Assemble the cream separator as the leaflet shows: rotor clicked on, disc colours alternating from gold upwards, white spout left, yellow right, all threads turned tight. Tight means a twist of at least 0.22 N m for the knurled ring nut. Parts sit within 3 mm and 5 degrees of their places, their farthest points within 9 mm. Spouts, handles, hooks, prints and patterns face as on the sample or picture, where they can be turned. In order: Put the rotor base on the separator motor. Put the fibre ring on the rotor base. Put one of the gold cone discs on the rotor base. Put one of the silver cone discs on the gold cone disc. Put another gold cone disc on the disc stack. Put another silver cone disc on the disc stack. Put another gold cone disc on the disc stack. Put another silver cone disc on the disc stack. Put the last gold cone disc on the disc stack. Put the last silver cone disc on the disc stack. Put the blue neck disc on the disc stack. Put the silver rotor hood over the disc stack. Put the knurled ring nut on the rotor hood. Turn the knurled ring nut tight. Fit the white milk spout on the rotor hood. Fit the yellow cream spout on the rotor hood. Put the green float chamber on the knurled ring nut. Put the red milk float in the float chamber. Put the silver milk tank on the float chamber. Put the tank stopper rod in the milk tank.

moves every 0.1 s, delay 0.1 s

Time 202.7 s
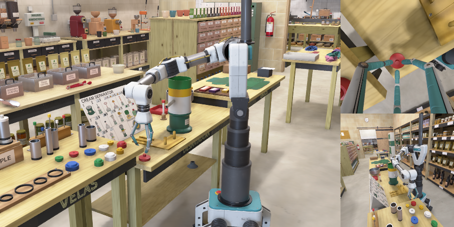C517 R467685682500600500600500492030t500479699i519511700m481511700e498596765

hold
hold
hold
R501509500i499500500
R501519500t500504499i494497498m506497498
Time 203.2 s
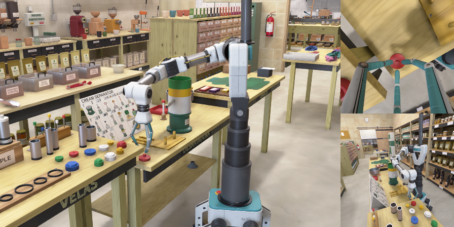C517 R467685682500600500600500492030t500479699i519511700m481511700e498596765

R501520500t500502500i498499500m502499500
R501514499i498499500m502499500
Rt500505499i494497499m506497499
Rt500501500i499499500m501499500
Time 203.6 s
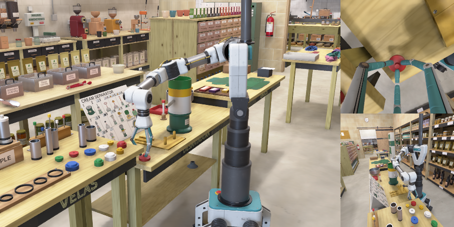C517 R467691682500600500600500492024t500481699i516509699m484509699e499599764

Rt500505499i495497498m505497498
Rt500499501i503501501m497502501
Rt500499501
hold
Rt500502500i499499500m501499500
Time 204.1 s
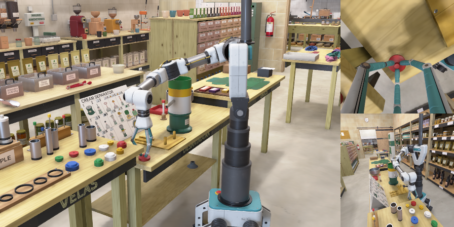C517 R467691682500600500600500492021t500483700i515508699m485509699e499600764

Rt500505500i496498500m504498500
Rt500505500
Rt500504500i496498500m503498500
Rt500502499i498499499
Rt500506497i493496497m507495497
Rt500508497i490494496m510494496
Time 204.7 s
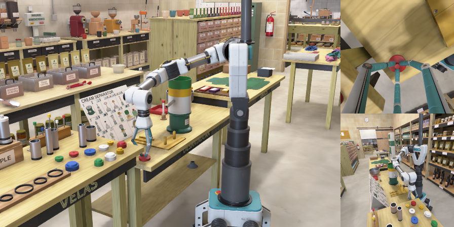C517 R467691682500600500600500492013t500488700i511507700m488507700e499600764

hold
hold
R501492500
R502483503
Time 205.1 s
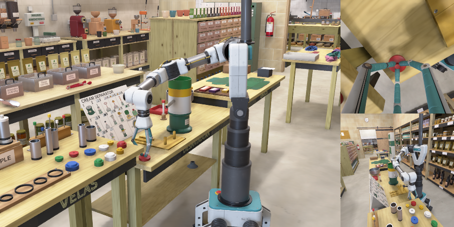C517 R467691682500600500600500492011t500489699i511506699m489507699e499599764

R507470515
R512461528
R517456539
R519454545
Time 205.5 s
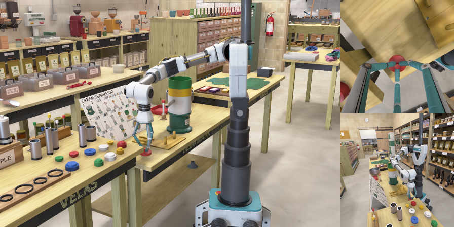C517 R468683687500600500600500492011t500489699i511506699m489507699e497595770

R521454547
R521453547
R521453547
R521454547
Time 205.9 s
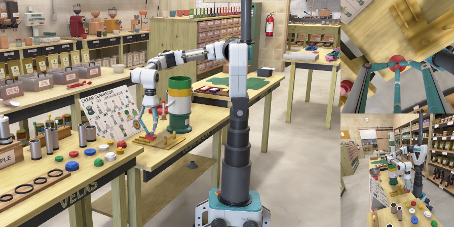C517 R475667703499600499600501492011t500489699i511506699m489507699e496587790

R521454547
R521454547
R520453546
R521454546
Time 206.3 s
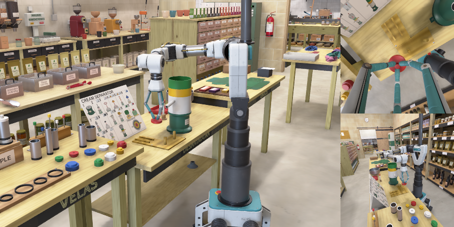C517 R482651720499600499600501492011t500489699i511506699m489507699e499579808

R520454546
R521455547
R521455547
R521455547
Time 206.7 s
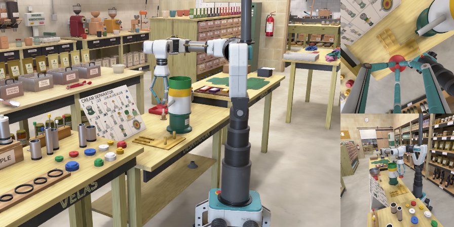C517 R488636736499600499600501492011t500489699i511506699m489507699e505571824

R521455547
R521455548
R522456548e538479541
R522458549
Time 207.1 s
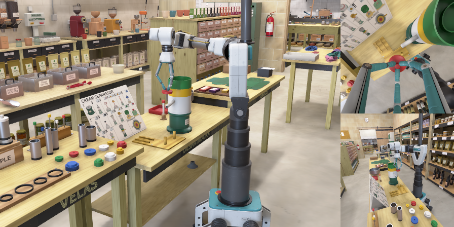C517 R496618756499600499600501492011t500489699i511506699m489507699e519563842

R522459550
R523461551e551481538
R523465552e554485537
R524472552e556492535
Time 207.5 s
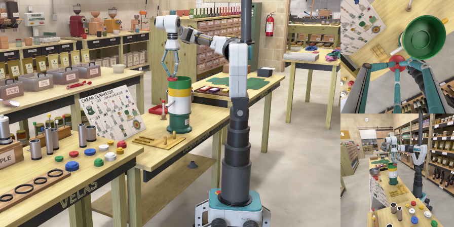C517 R502606771499600499600500492011t500489699i511506699m489507699e530558852

R523486551e556505533
R521502547
R516521536
R511534522t500506498i491496497m510494496
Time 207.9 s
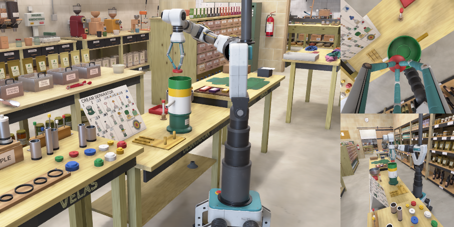C517 R510600790500600499600500492011t500489699i511506699m489507699e549557864

R505536510
R502529502
R501516499
R501507498
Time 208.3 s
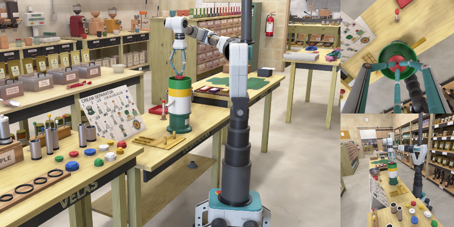C517 R513613796500600500600500493011t500489699i510506699m489507699e558563868

hold
hold
hold
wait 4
R501499498
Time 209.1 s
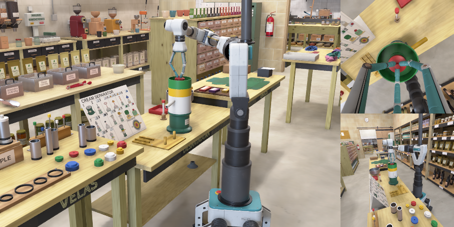C517 R513614796500600500600500492011t500489699i510506699m489507699e558564868

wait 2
R501500497
R500503497
R500509497
R500514498i491495497
R501513499
